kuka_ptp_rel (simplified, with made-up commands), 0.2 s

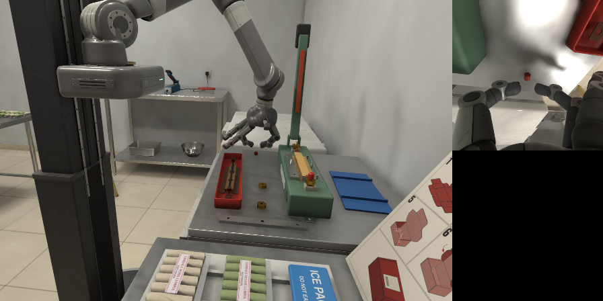R joints -53 57 -35 110 62 53 122, 485 267 38, -9 24 -97, -99 -15 6, 24, tips 0 -24 158, 30 123 159, 0 23 160, -30 124 157. Torso joints 944. Base. Camera 471 -794 366, -9 94 -32, 99 11 3

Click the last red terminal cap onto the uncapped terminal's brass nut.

PTP_REL {A1 0.22, A2 0.02, A3 0.06, A4 -0.08, A5 -0.10, A6 0.09, A7 -0.11}
GRIP(23.7)
